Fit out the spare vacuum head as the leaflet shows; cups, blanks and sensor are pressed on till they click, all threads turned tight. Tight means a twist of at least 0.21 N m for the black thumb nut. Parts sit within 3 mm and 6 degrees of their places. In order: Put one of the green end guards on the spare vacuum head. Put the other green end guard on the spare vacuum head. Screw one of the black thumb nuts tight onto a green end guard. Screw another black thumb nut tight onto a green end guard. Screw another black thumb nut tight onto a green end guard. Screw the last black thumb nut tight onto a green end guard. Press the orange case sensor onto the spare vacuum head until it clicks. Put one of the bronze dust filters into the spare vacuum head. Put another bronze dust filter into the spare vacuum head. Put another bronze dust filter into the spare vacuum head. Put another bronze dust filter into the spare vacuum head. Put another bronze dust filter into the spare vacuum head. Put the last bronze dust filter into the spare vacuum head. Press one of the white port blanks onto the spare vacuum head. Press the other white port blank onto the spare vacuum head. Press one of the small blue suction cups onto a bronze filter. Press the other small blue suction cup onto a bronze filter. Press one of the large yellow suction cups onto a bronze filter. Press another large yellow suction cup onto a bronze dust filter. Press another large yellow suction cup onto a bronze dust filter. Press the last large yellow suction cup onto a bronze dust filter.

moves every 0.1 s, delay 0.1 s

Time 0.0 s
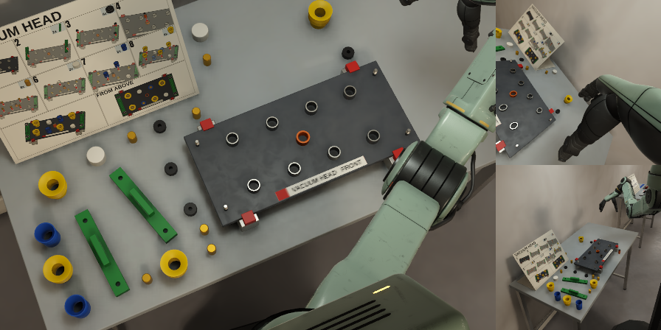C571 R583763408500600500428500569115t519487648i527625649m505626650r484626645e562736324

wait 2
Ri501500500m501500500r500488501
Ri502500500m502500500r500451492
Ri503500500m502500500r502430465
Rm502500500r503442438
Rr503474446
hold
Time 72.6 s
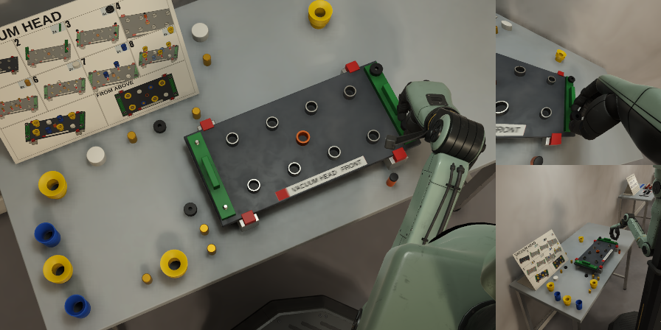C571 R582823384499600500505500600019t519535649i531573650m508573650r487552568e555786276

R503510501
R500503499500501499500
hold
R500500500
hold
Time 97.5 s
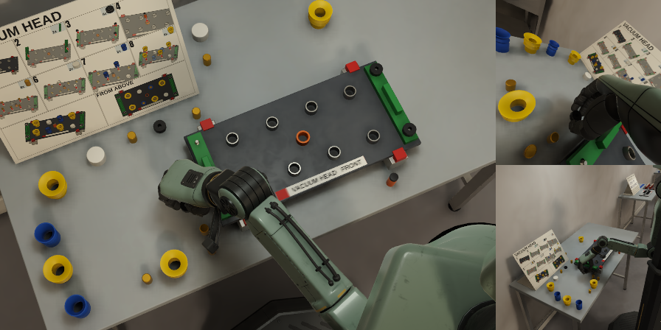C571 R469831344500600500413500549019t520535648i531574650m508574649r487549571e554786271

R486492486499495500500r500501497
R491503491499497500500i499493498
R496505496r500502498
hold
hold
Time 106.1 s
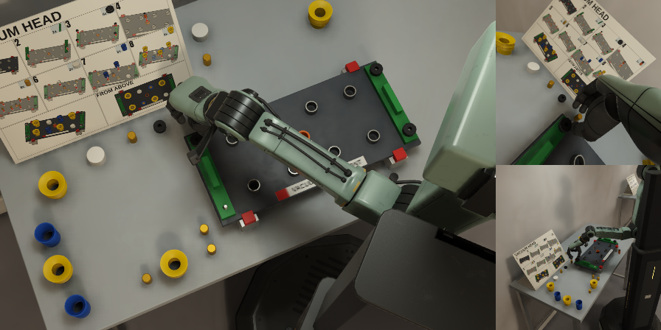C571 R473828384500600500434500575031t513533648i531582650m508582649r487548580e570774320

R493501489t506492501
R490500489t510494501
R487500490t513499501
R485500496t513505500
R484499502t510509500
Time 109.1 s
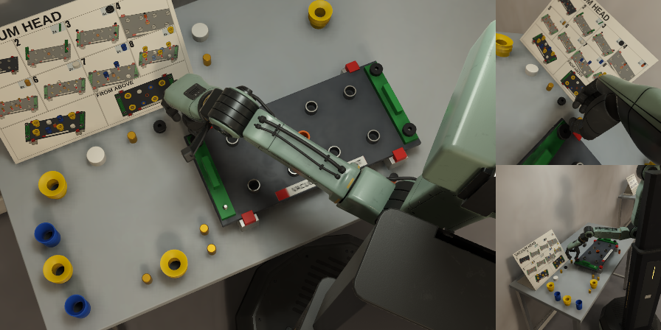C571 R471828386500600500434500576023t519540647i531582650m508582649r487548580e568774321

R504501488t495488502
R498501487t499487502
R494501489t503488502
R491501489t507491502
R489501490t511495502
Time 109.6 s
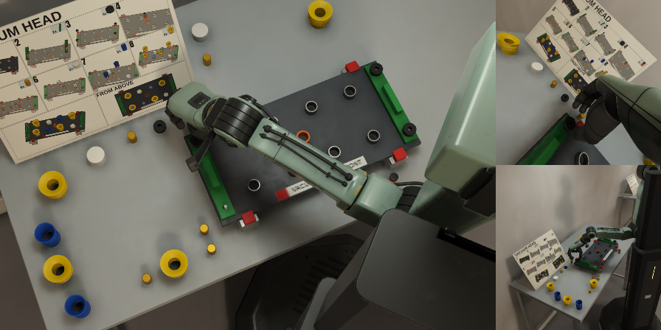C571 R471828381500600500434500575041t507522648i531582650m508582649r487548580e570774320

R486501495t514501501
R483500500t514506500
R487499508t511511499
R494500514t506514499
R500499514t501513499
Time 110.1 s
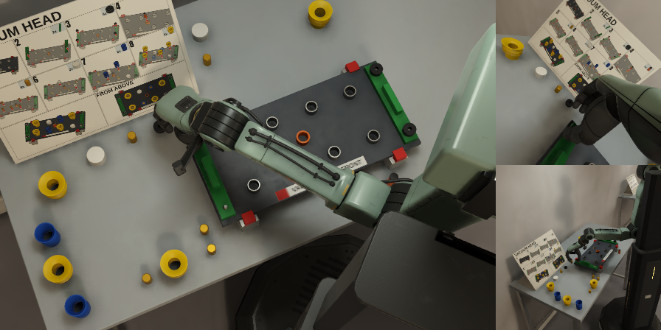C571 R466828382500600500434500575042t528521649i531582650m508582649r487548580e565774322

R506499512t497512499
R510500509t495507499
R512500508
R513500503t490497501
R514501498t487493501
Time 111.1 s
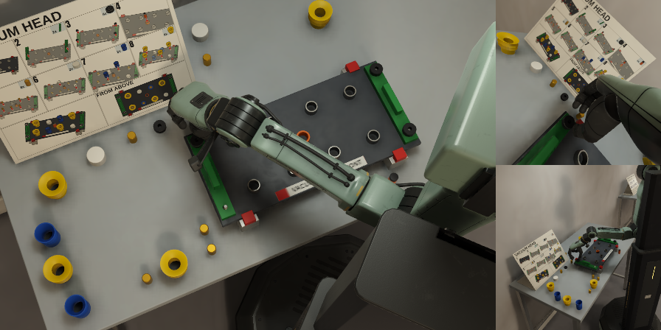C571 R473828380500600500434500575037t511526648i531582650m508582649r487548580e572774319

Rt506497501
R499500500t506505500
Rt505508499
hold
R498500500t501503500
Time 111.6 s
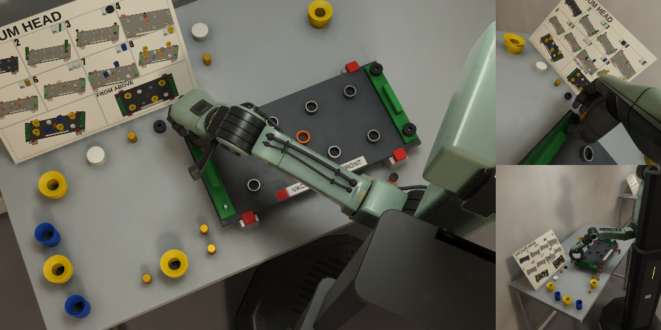C571 R473828379500600500434500575036t519527648i531582650m508582649r487548580e572774319

R495500500t501503500
R493499501
R493500501t502505500
R493500501t502507499
R493500501t503509499
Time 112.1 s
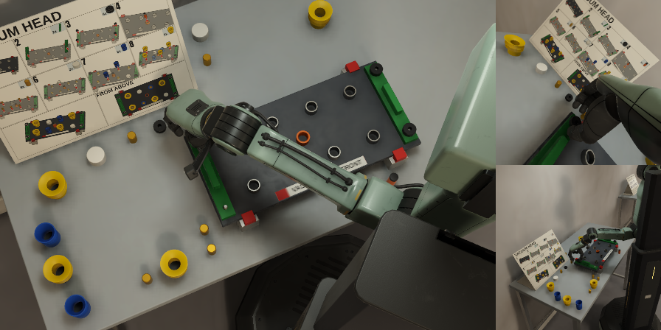C571 R471828379500600500434500575040t517523649i531582650m508582649r487548580e570774320

R492500502t504511499
R491499503t505513498
R491499504t505516498
R490500504t505518498
R491499506t505521497
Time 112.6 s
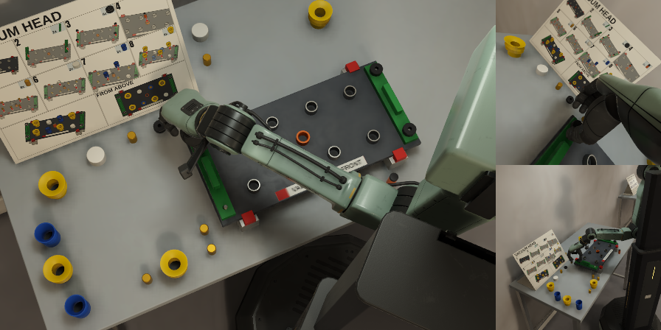C571 R468829379501600500434501575043t519520650i531582650m508582649r487548580e568774321

R494499508t504523496
R495499509t502524496
R498500510t496518496
R501500508t495503499
R503500505t496490502
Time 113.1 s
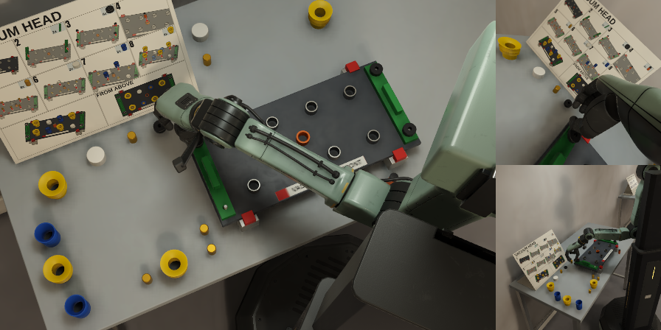C571 R466829383500600500434500575019t522544646i531582650m508582649r487548580e565774322

R503500503t498486503
R504501504t498487502
R506501504t497486502
R508502503t495485502
R509502501t493485502
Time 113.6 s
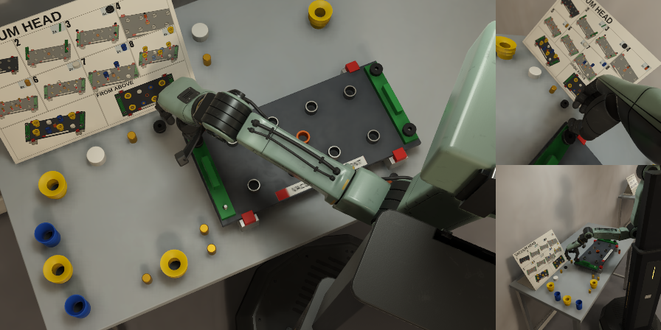C571 R467828386500600500434499575026t524538647i531582650m508582649r487548580e566774323

R510503500t493483503
R510503499t492482503
R511503498t490479503
R512504497t489477502
R513504496t488475502
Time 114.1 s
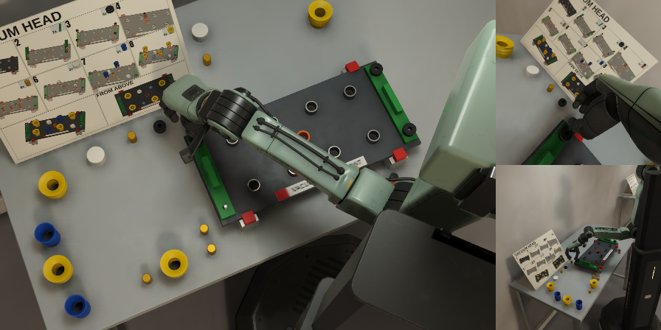C571 R469828386499600500435499576023t525540647i531582650m508582649r487548580e567774322

R502499499500500500500t486472502
Rt485469503
Rt487470502
Rt492474501
Rt502484500
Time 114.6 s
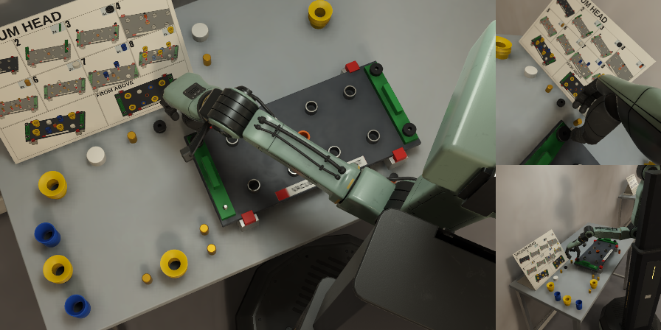C571 R470827386499600500435499576051t508512649i531582650m508582649r487548580e567774322

Rt505498500
Rt509516500
R502500500t510521500
R511499497500499500500t511524499
R518497494500499499500t511524498
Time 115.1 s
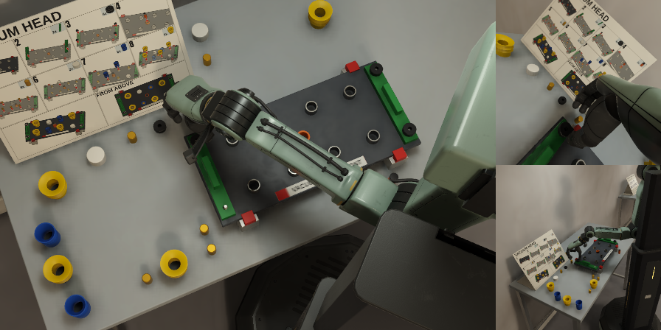C571 R472827385499600500434499575044t516519649i531582650m508582649r487548580e569774321

R513492496t508520497
R504487497t505512498
R497490490t499498501
R494496482t497492502
R495501484t496492502
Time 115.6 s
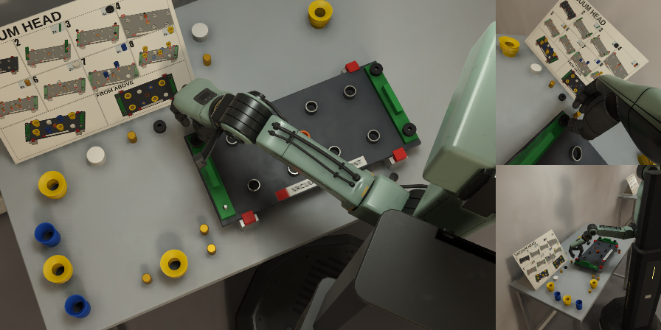C571 R474823380500600500434500575029t522534648i531582650m508582649r487548580e573774319

R497504491500499500500
R499511497500492500500t499498500
R500516500500486500500
R501512501499490500500
hold
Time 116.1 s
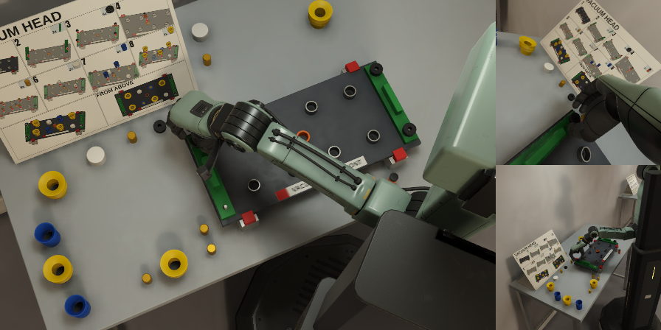C571 R473828378500600500424500565034t520530649i531582650m508582649r487548580e573774318

hold
hold
R501500500500494501500t500503500i500497500m500497500
R501501500500489501500t500505500i500495500m500496500
R501500500500487500500m500496500
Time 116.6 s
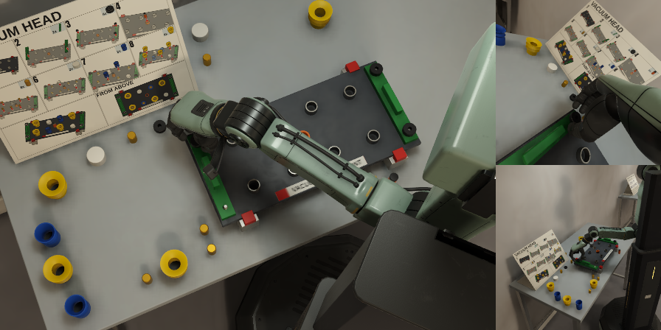C571 R474829378500600500419500559029t520532649i531580650m508580649r487548580e574774318

R500500500500486500500t500499500i500495500m500496500
R500500500500486500500i500495500m500496500
R500500501500488500500i500495500m500496500
R500500500500493501500i500495500m500496500
R500500500i499500500m500496500
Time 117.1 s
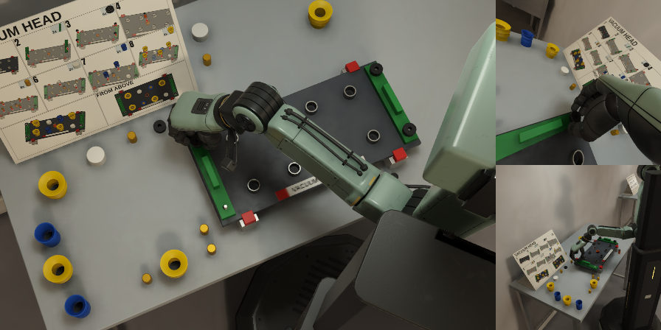C571 R474829378499600500408499539023t520531649i531573650m508574649r487548580e573774319

Rm500496500
Rt500507499i499495499m500498499
Rt501520495i499488497m499493496r500500497
Rt503531490i498483494m499487493r500500496
hold
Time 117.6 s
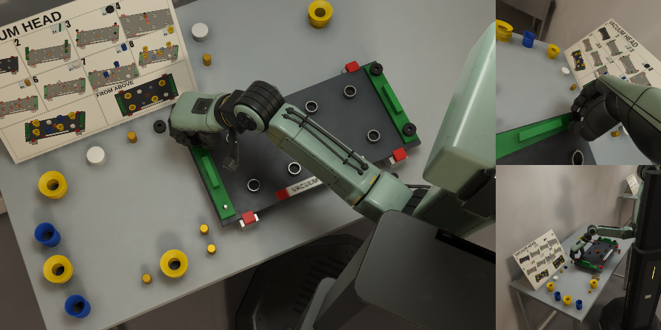C571 R474829378499600500408499539018t519534648i531571650m508572649r487549577e573774319

R500499500500502500500t502522493i497488495m500491496r500500497
R500499500500511500500r500500497
R500500500500520500500r500500497
R500499500500525500500t504522493i498488496r500501497
R501499500500526500500m499490496r500501497
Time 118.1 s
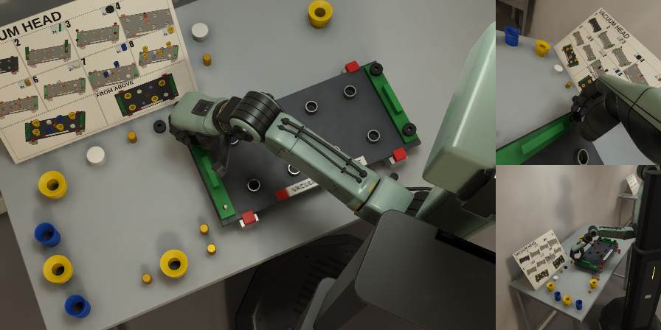C571 R474829377499600500421499561018t516535648i531571650m508573649r487549572e574774318

R501500501500526500500t508522493i498489496r500501497
R500500501500527499500t509525492i497487495m499487494r500501497
R500499501500528499500t510529490i497485494m499485493
R501499501500529500500t511531489i496484494m499484493r500501498
R501499501500530500500t512531489r500501499
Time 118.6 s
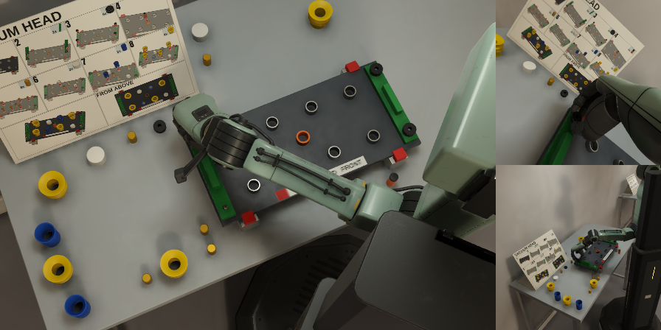C571 R473829378499600500461499592017t514535648i532569649m508573649r487551568e570774319

R501499501500530499500t513531489
R501500500500526499500
R502499500500515499500
R502499500t516532488m499483492
hold
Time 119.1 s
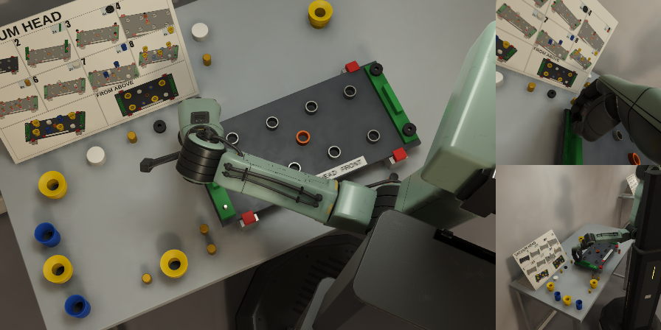C571 R473829378500600501495499600017t513535648i530569649m508573650r487551567e562774322

hold
R502500500500507500500
R502500500500513500500t518532488
R502500500499515499500
R502500500499515499500
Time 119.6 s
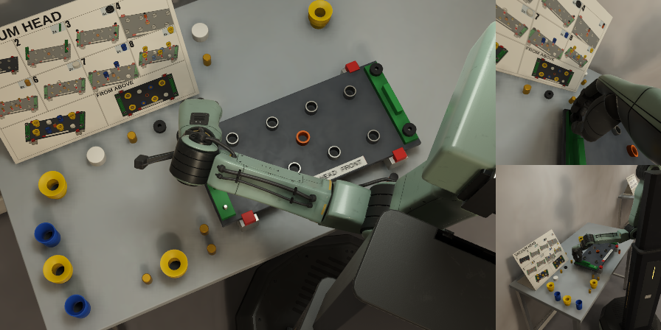C571 R473829378500600501509499600017t513535648i531569649m509574650r487551567e558773322

R502500500499510500500
Rt520532488m498482491
hold
hold
Rt511517495i498493497m500491496
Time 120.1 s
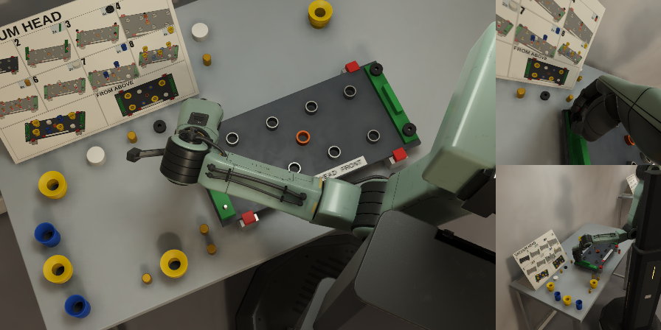C571 R473829378500600501517499599017t514535648i531569649m507573649r487551567e556773323

R501501500t499500500i500499500m501500501
Rt499499500i499500500m501501501
Ri500501500m500501500
R501501499t502500500m500501500
Rt502500500i500501500m500501500
R501499499t502496500i499505500m500505500r500500501
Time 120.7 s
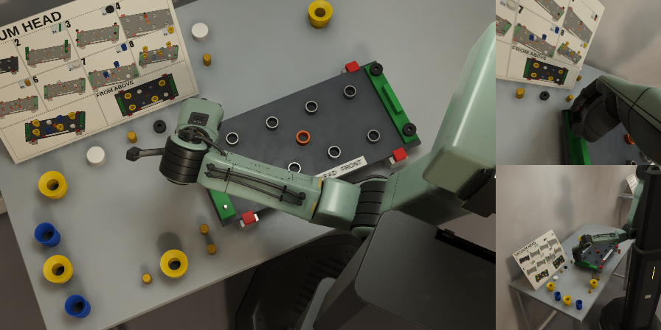C571 R474829378500600501518499598022t513533648i531571650m508576650r487551567e555773323

R501498499500499500500t505492500i500513500m500510499r500498506
R500493500500494500500t505490500i500517499m500511499r500499506
R499488501500488500500t504494501i500513500r500499507
R498488502500484500500t502499500i500505500r500499506
R497489502500482500500t501501501r500499505
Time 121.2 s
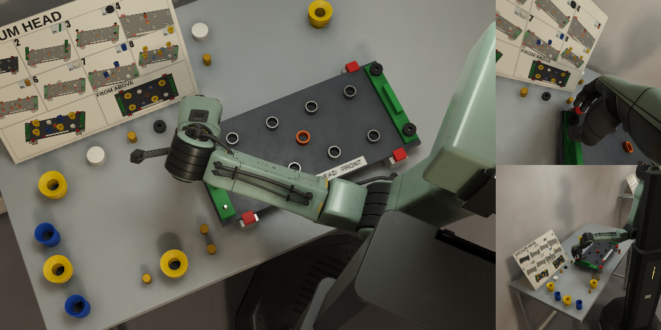C571 R473825378500600501502499600046t518523648i531589650m508588649r487549576e559773322

R495491503500482500500r500499503
R492493505500482500500
R491495506500482500500r500500501
R491496506500482501500
R491498506500482501500
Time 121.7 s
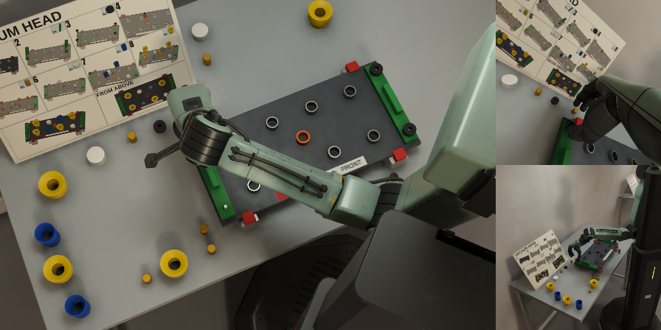C571 R469821381500600500467500595045t519524649i531588650m508588649r487549580e563774322

R491499506500482501500
R490500507500481500500
R490501507500481500500
R490501507500482501500
R491502506500482501500
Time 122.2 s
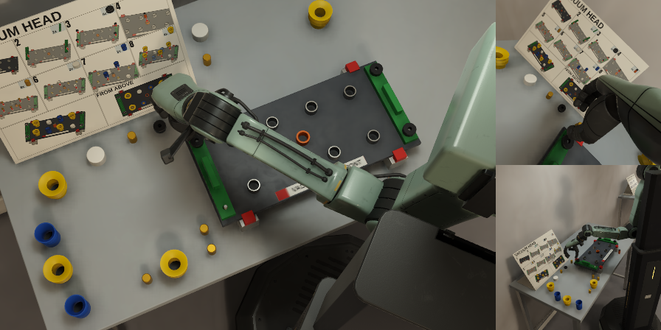C571 R464821385500600500436500577045t519524649i531588650m508588649r487549580e562774324

R491502506500482501500
R491503506500482501500
R491504506500482500500
R491505506500482500500
R492506506500482501500
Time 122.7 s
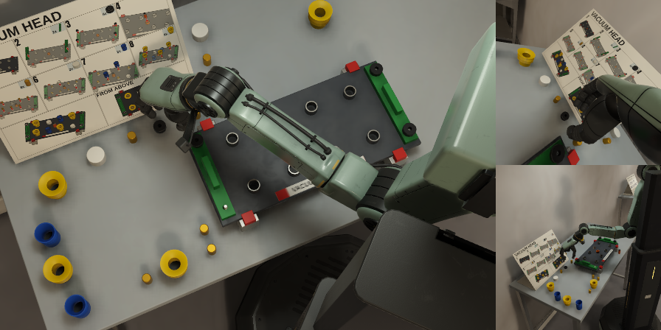C571 R458823388500600500413500550045t519524649i531588650m508588649r487549580e558773329

R493507506500482501500
R493508505500482500500
R493508504500482500500
R494509504500481500500
R496510504500481500500
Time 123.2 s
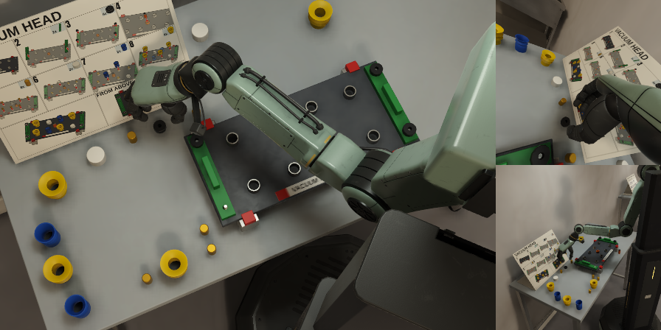C571 R455828391500600500401500516045t519524649i531588650m508588649r487549580e552770336

R496510503499482500500
R497511502499482500500
R497511502500482500500
R498511502500482501500
R498511501500482501500
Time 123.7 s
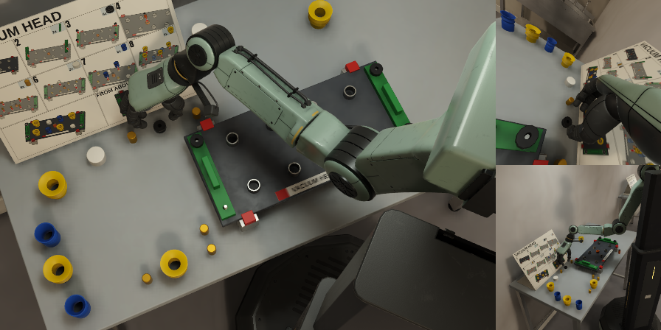C571 R453834392499600500402499481045t519524649i531588650m508588649r487549580e545766345

R499511501500482500500
R500511501500484500500
R500510500500487500500
R500506499500493500500
R500501500500498500500
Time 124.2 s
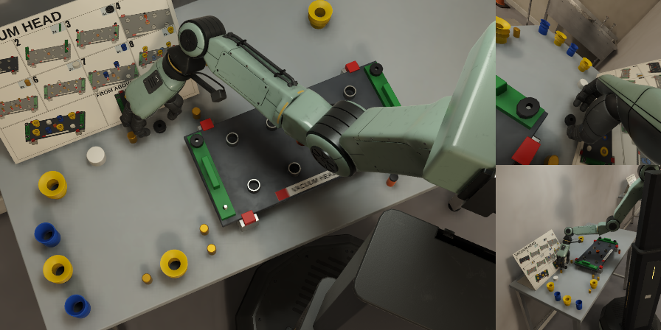C571 R452839392499600500410499456045t519524649i531588650m508588649r487549580e538762352

hold
hold
R500505500t501503500m500499501
R500510500500500499500t501506500i500496501m500496501
R500511500m500495500
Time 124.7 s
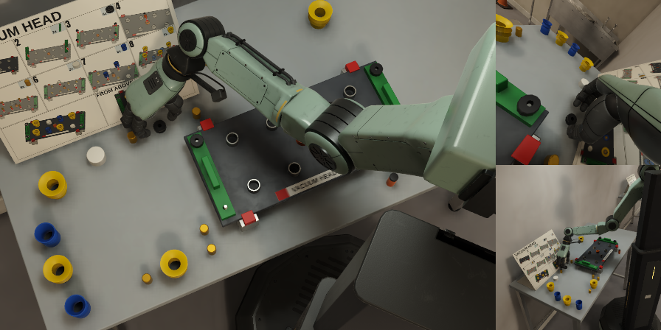C571 R453842392500600500410500456041t519527649i531587650m508587650r487549580e537761353

R500510500t500505500i500495500m500494500
R500509500t500505500i500494500m500494500
R500506500t500505500i500494500m500495500
R500503500t500505500i500494500m500494500
Rt500505500i500493500m500494500
